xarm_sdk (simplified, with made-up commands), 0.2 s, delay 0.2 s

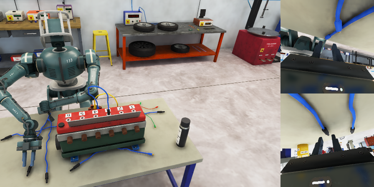R 687 -191 41, 69 -12 -71, 18 98 2, 29. L 232 -133 41, -70 -11 -71, 16 -99 0, 32. Base. Camera 1485 161 954, -80 26 -54, 28 96 5
right.set_servo_cartesian([687.2, -190.5, 41.0, 178.7, 44.8, 168.4])
right.set_gripper_position(224)
left.set_servo_cartesian([232.3, -132.6, 41.2, -179.9, 44.9, 9.1])
left.set_gripper_position(250)
base.move(0.0, 0.0, 0.0)

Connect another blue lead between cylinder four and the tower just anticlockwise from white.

right.set_servo_cartesian([687.6, -190.6, 17.4, 178.5, 44.8, 169.0])
right.set_gripper_position(225)
left.set_servo_cartesian([231.5, -132.7, 18.4, -180.0, 44.9, 8.7])
left.set_gripper_position(251)
base.move(-0.2, 0.2, 0.0)
